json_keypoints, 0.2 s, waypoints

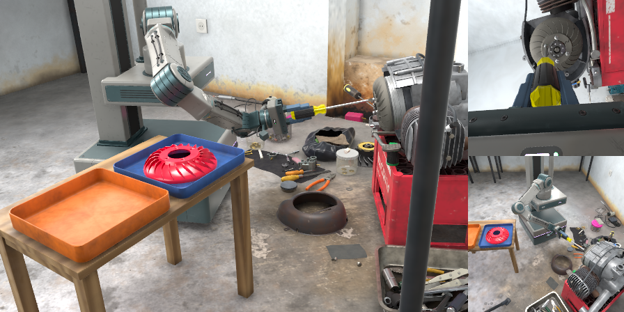R 560 -50 395, 97 12 19, 16 21 -96, 31. Base. Camera 745 -1589 952, -25 87 -42, 97 25 -6
{"arm": {"points": [442.6, -65.0, 372.6, 555.5, -55.6, 419.5, 563.5, -44.9, 370.5]}, "base": [0.0, 0.0, 0.000]}

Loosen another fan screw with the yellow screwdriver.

{"arm": {"points": [444.6, -65.3, 372.2, 557.4, -44.6, 413.1, 566.0, -56.7, 374.8]}, "base": [0.1, 0.0, 0.000]}
